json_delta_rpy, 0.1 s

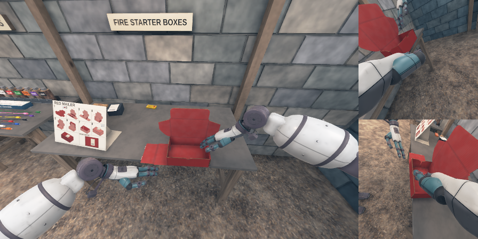R 599 -184 927, -22 -13 -97, 41 89 -21, 35, tips 81 121 95, 36 171 127, 6 182 133. L 463 268 777, -5 -15 -99, -54 84 -10, 51, tips 75 -112 84, 38 -177 119, 6 -189 126. Base. Camera 201 8 1456, 78 7 -62, 10 -100 0

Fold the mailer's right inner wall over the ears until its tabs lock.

{"right": {"grip": 0.30, "thumb": {"thumb_x": -3.2, "thumb_y": 1.3, "thumb_z": 0.7}, "index": {"index_x": 0.4, "index_y": 2.2, "index_z": -1.0}, "middle": {"middle_x": 0.2, "middle_y": 1.7, "middle_z": -1.9}}}
